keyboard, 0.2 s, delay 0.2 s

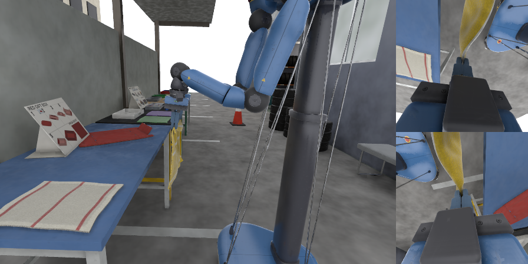R -94 210 1077, -10 100 0, -100 -10 1, 6. L -95 211 881, -10 100 0, 100 10 0, 4. Base. Camera 1232, 1 26 97, 100 -3 0

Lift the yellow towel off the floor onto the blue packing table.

R> a10 r21 w1 j6 L> a11 r21 j7 x4
